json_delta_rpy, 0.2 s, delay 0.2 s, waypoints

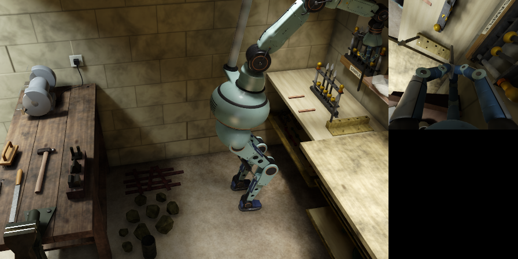R 541 -99 1069, 5 0 -100, 100 1 5, 3, tips 0 -13 146, 6 5 145, -7 5 145. Base. Camera -709 -1612 1963, 16 77 -62, 98 -20 0

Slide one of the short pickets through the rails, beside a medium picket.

{"arm": {"position": {"x": -39.3, "y": 63.2, "z": 26.2}, "rotation": {"roll": 0.2, "pitch": 0.1, "yaw": 0.5}, "grip": 0.03, "thumb": {"thumb_x": 0.0, "thumb_y": 18.0, "thumb_z": -9.4}, "index": {"index_x": -15.2, "index_y": -14.6, "index_z": -13.0}, "middle": {"middle_x": 14.0, "middle_y": -13.0, "middle_z": -11.0}}, "base": {"forward": -0.3, "left": -0.3, "turn_left": 0.0}}
